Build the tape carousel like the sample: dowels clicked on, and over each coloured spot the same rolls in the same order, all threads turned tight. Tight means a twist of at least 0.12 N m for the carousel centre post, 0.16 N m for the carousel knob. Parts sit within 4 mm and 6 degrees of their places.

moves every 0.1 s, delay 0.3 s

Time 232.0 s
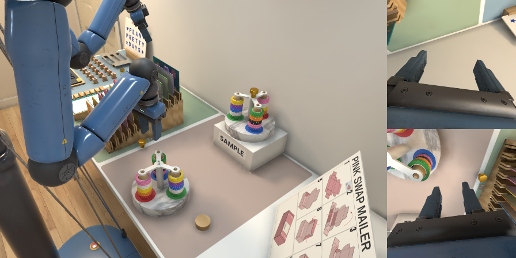C536 R465643441500599514415492552042e425609368 L450606574528589535475471592094e395603503

R493503515502482499500
R493502514502482499504
R493502513501482499500
R494503512501482499500
R494503511502481499500
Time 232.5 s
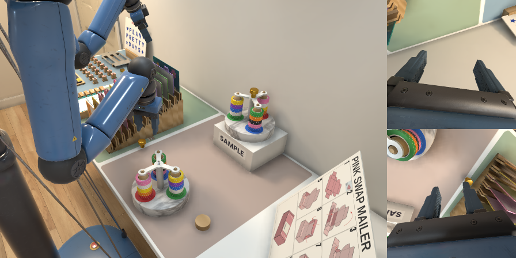C536 R461645449496599517402493519049e428610371 L450606574528589535475471592094e395603503

R494503510502481499503
R495503509502482499500
R495503509502482499500
R496503508502482499500
R496504507502482499503
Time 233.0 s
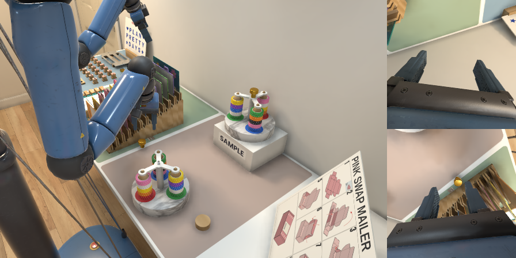C536 R458647455492598517402495483052e431611375 L450606574528589535475471592094e395603503

R496504507502482498500
R496504508501482498500
R495507510501485499500
R493513514501488500500
R491524517501493500500
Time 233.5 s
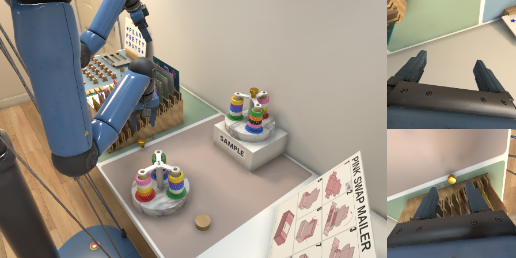C536 R456649460489598517414499450055e433611378 L450606574528589535475471592094e395603503

R491533518
R494536512
R497533506
R499520502
R500506500
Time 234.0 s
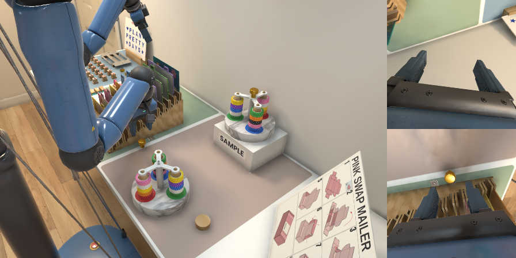C536 R452663468487598517420500440055e435612382 L450606574528589535475471592094e395603503

hold
hold
R500507500500500500496
R500515500500500500490
R500518500
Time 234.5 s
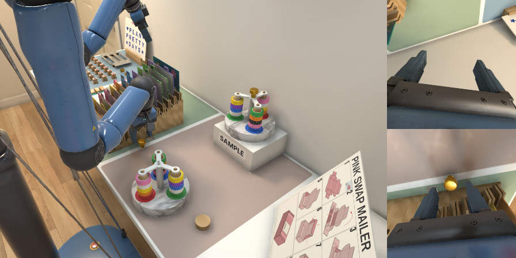C536 R452668468487598517420500440055e435612382 L450606574528589535475471592094e395603503

R501518500500500500493
R500514500
R500508500
hold
hold
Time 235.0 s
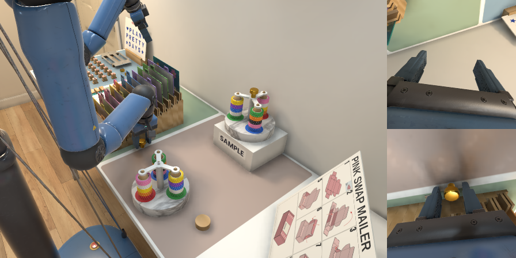C536 R452677468487598517420500440042e435612383 L450606574528589535475471592094e395603503

R500500500500500499480
hold
hold
hold
R500500499500500501492
